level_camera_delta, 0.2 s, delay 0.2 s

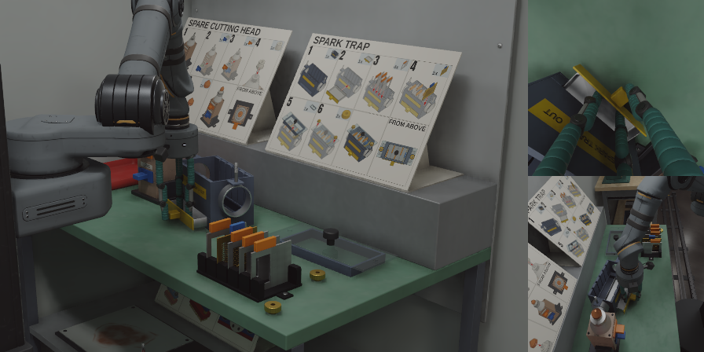R -191 602 1725, 1 100 0, -89 1 -46, 45. Camera 625, 0 29 96, 100 -1 0

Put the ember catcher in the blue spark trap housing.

R501500500500500499491
